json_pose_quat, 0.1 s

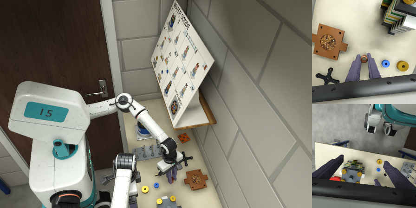R 295 -195 262, 0 0 -100, 0 100 0, 128. L 523 -70 51, 7 -16 -98, -92 -38 0, 20. Base. Camera 280 -642 1254, 18 67 -72, 97 -25 1
{"right": {"position": [0.295, -0.195, 0.262], "rotation": [0.000, 0.000, -1.000, -0.001], "gripper": 0.128}, "left": {"position": [0.523, -0.070, 0.051], "rotation": [0.047, 0.828, -0.553, 0.073], "gripper": 0.020}, "base": [0.000, 0.000, 0.000]}

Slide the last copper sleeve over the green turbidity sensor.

{"left": {"position": [0.502, -0.030, 0.077], "rotation": [0.049, 0.830, -0.551, 0.070], "gripper": 0.000}}
